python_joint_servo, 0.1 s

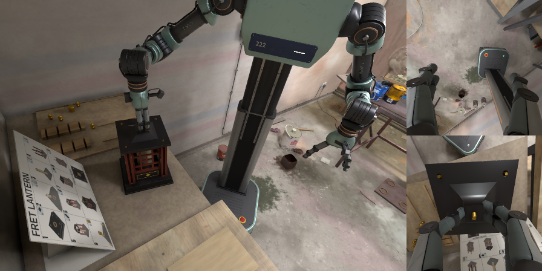R joints 4 48 111 52 -107 -22, 417 -410 1121, 0 2 -100, 79 61 1, 28, tips 0 -23 145, 12 22 147, -12 22 146. L joints -25 26 137 25 -108 109, 270 285 1055, 0 0 -100, 0 -100 0, 126, tips 0 75 145, 12 -74 147, -12 -74 147. Torso joints 945. Base. Camera 992 -74 1669, -73 -14 -67, -28 95 11
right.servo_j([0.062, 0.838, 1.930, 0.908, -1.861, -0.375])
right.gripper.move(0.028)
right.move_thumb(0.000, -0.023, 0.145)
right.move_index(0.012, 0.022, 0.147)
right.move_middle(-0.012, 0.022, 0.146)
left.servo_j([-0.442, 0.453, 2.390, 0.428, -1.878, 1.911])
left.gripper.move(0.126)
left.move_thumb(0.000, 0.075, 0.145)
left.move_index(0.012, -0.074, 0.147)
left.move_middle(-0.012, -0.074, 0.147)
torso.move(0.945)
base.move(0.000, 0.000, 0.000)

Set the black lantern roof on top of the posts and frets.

right.servo_j([0.060, 0.825, 1.924, 0.893, -1.858, -0.384])
right.gripper.move(0.013)
right.move_thumb(0.000, 0.002, 0.135)
right.move_index(0.012, 0.000, 0.139)
right.move_middle(-0.012, 0.003, 0.139)
left.servo_j([-0.443, 0.455, 2.390, 0.429, -1.876, 1.912])
